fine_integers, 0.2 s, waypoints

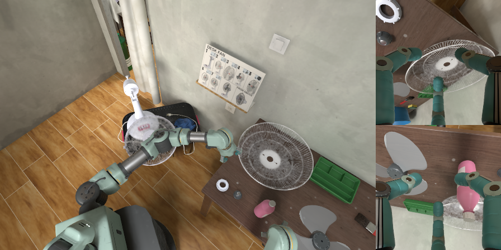R 712 -205 937, 34 0 -94, -1 100 0, 56, tips 0 -36 146, 31 18 147, -31 18 147. L 710 218 938, 34 1 -94, -1 100 0, 56, tips 0 36 146, 31 -18 146, -31 -18 146. Base. Camera 321 -132 1949, 21 50 -84, 92 -39 0
71218,-20473,93742,-86,27955,13,5566,0,-3592,14636,3085,1795,14658,-3119,1776,14658,70960,21827,93753,-108,27960,55,5586,0,3614,14628,3111,-1791,14642,-3091,-1795,14644,0,0,0

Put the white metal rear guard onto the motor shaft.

71156,-20529,93781,-92,27951,-1,5569,0,-3593,14709,3106,1812,14664,-3078,1806,14665,70832,21748,93852,-107,27948,70,5625,0,3622,14626,3127,-1750,14701,-3091,-1750,14705,2788,-1889,-454
